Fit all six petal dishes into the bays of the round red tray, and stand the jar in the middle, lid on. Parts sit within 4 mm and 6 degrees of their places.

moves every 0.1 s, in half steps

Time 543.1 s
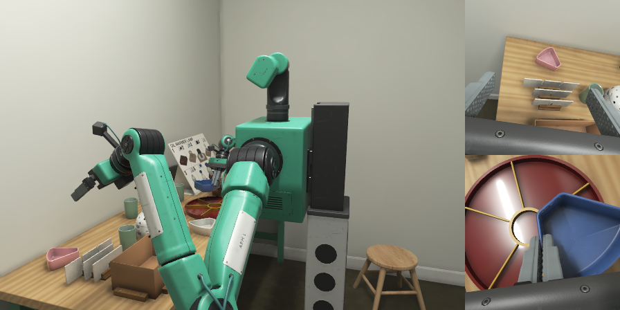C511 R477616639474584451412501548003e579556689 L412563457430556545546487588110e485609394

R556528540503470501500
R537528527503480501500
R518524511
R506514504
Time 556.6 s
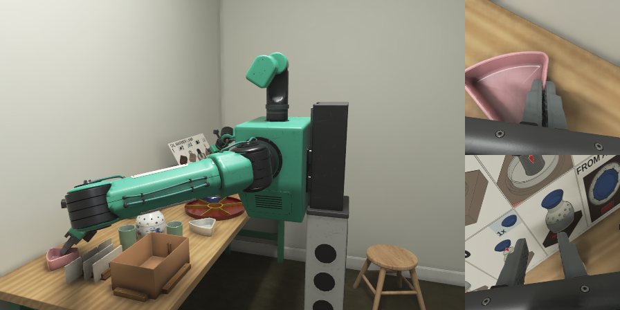C511 R467607727455577546572501569036e583556688 L356635516435576500500501600003e421566432

L502462499e499480498
Re496502502 L509432505500504500500e502464495
L517410514500510500500e500456491
Re496504502 L533406529500518500500
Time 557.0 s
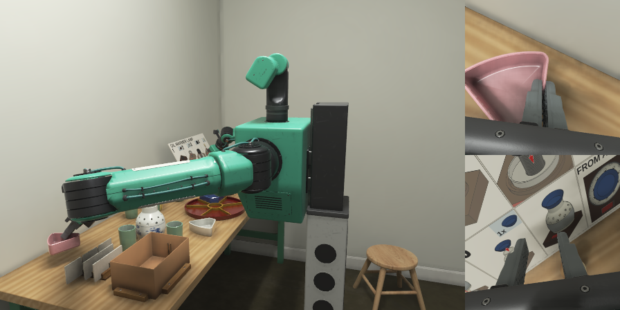C511 R467607727455577546572501569036e584557688 L359620518435576503505500600003e421560430

L549408544500528500500
L559424552500534500500
L563444557500538500500
L565454560500538500500
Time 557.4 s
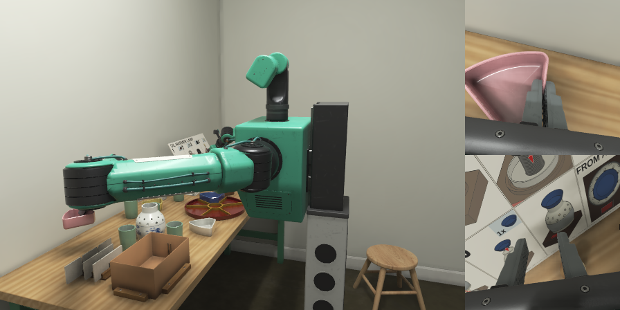C511 R467607727455577546572501569036e583557688 L370607528437576517527501596003e422552428

L568462561502538499500
L569470559500540500500
L569476559500540500500e493488514
L568480557502538499500e492486521
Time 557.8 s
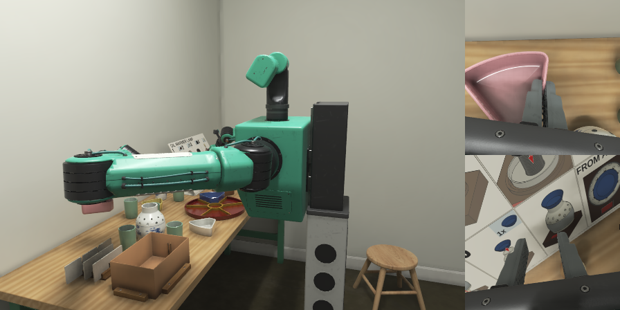C511 R467607727455577546572501569036e583556688 L386599544446576536557500582003e421550431

L568482557502538499500e492486521
L568486557500538500500
L569486559501538502500
L571488558501540502500
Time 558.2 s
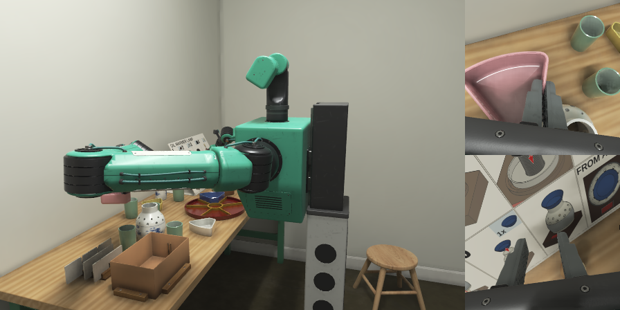C511 R467607727455577546572501569036e583557688 L400597557458576550577501563003e419548436

L569492554500538500500e487492534
L570494556502538499500e487490539
L570494556502538499500
L572496555500540500500
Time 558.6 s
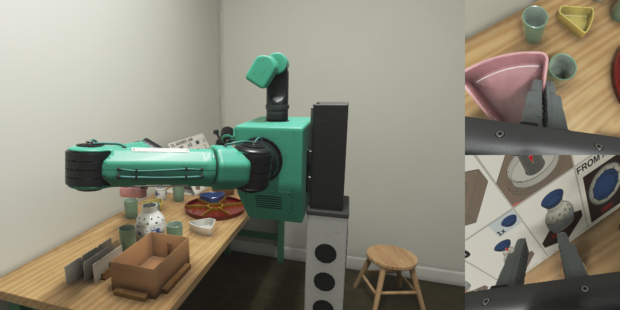C511 R467607727455577546572501569036e583557688 L415596569475576560592500539003e416546443

L572496555500540500500
L571496553500538500500e488494554
L571496553502538499500e488494552
L573496552503538501500
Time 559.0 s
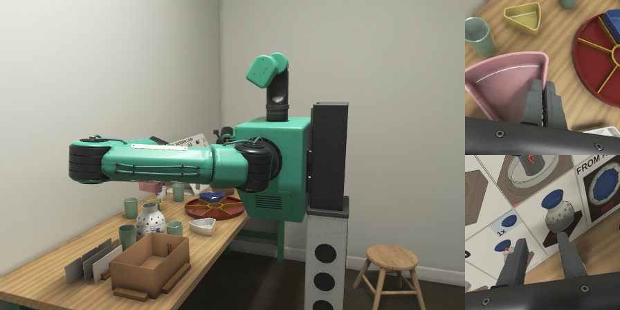C511 R467607727455577546572501569036e583557688 L430596582493576565599500510003e413545454

L572496551501538502500
L570496551500538500500
L571496553500538500500
L570498551502538499500e496504568
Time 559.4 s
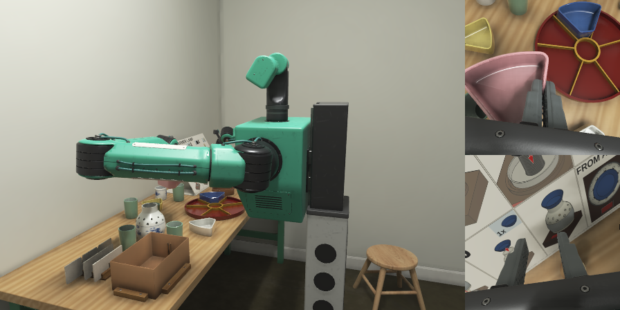C511 R467607727455577546572501569036e583557688 L445596594512576564598500482003e411546468

L571500549502538499500e499510569
L571500549500538500500
L571502549500538500500
L571502549501538502500
